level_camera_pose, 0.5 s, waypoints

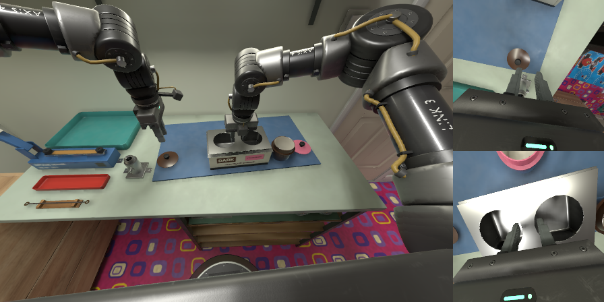R 48 425 447, -3 98 20, 99 0 13, 36. L -222 354 387, 0 100 0, 12 0 -99, 28. Camera 540, 0 75 66, 100 0 0
R512606362497598520599500513036 L445589347500600500512500401028

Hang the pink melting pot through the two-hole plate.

R512605362497598520599500513103
